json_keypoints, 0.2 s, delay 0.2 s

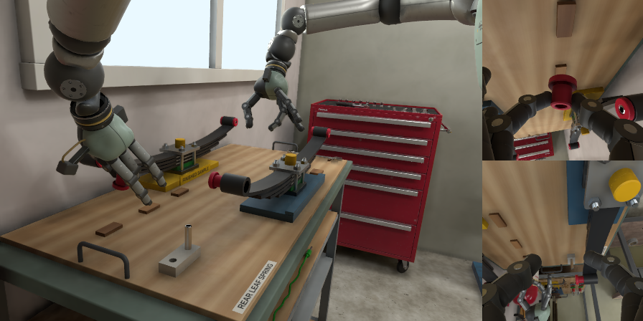R 557 -234 201, -1 55 -83, -100 -1 1, 44, tips 0 -32 145, 23 101 131, 0 30 147, -23 102 129. L 698 128 133, 20 -55 -81, 97 1 23, 14, tips 0 16 145, 23 -79 145, 0 -16 146, -23 -78 145. Base. Camera 226 620 343, 40 -88 -26, -91 -42 5
{"right": {"points": [559.2, -300.0, 300.5, 589.3, -233.4, 200.2, 525.6, -234.0, 200.9], "thumb": [0.0, -31.6, 145.0], "index": [23.0, 101.0, 130.7], "middle": [0.0, 29.8, 146.9], "ring": [-23.0, 102.4, 129.0]}, "left": {"points": [673.8, 193.7, 230.0, 714.3, 128.1, 136.4, 680.8, 127.6, 128.6], "thumb": [0.0, 15.8, 144.6], "index": [23.0, -78.6, 144.9], "middle": [0.0, -16.3, 146.2], "ring": [-23.0, -77.7, 144.5]}, "base": [0.0, 0.0, 0.000]}

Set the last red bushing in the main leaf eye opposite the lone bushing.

{"right": {"points": [560.0, -224.2, 283.9, 591.1, -134.3, 204.1, 527.4, -134.6, 204.4], "thumb": [0.0, -31.9, 145.0], "index": [23.0, 103.5, 129.0], "middle": [0.0, 29.9, 146.8], "ring": [-23.0, 102.5, 128.9]}, "left": {"points": [660.0, 161.7, 254.8, 659.7, 83.1, 163.5, 642.7, 92.9, 157.5], "thumb": [0.0, 0.1, 137.8], "index": [23.0, -78.3, 145.1], "middle": [0.0, 7.3, 135.9], "ring": [-23.0, -77.7, 144.4]}}
